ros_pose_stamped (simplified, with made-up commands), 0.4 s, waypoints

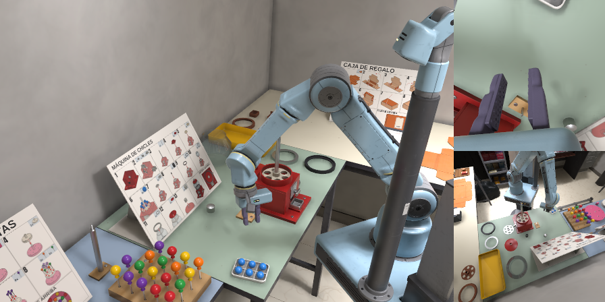R 269 405 98, -22 1 -98, 6 100 -1, 27. Base. Camera -616 843 918, 80 -33 -50, -38 -92 0
pose: {position: {x: 0.2694, y: 0.4051, z: 0.0983}, orientation: {x: -0.030, y: -0.993, z: -0.001, w: 0.112}}
gripper: {position: 0.0272}
base: {forward: 0.0000, left: 0.0000, turn_left: 0.000}

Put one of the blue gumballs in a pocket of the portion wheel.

pose: {position: {x: 0.1219, y: 0.4428, z: 0.0613}, orientation: {x: 0.041, y: -0.999, z: 0.001, w: 0.006}}
